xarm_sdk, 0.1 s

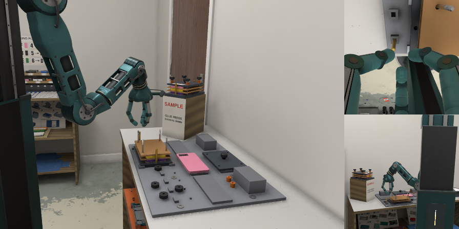R 259 344 118, 0 -1 -100, -9 -100 1, 24, tips 0 -20 152, 18 10 152, -17 10 152. Base. Camera 567 -718 425, -16 96 -24, 98 17 3
arm.set_servo_cartesian([259.3, 343.5, 118.2, 179.6, -0.1, -5.2])
arm.set_gripper_position(137)
arm.move_thumb(0.0, -20.4, 152.2)
arm.move_index(17.6, 10.2, 152.5)
arm.move_middle(-17.2, 9.9, 152.4)
base.move(0.0, 0.0, 0.0)

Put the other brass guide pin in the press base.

arm.set_servo_cartesian([251.0, 355.6, 101.4, 180.1, 0.0, -5.2])
arm.move_thumb(0.0, -20.5, 152.2)
arm.move_index(18.0, 9.8, 152.4)
arm.move_middle(-17.3, 9.9, 152.3)
